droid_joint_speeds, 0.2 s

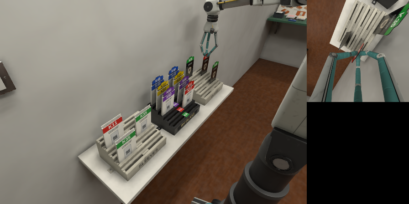R joints 88 71 -103 77 92 -77 6, 525 -622 228, -3 0 -100, 100 0 -3, 0, tips 0 -6 199, 4 4 199, -5 4 198. Torso joints 475. Base. Camera 65 448 698, 51 -61 -60, -76 -65 0

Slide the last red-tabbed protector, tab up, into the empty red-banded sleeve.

[0.12, 0.03, 0.07, 0.04, -0.01, -0.18, 0.01, 0.96, 0.000, 0.000, 0.000, 0.000, 0.000, 0.000, -0.005, -0.002, 0.001, 0.000, 0.000, 0.000, 0.00]
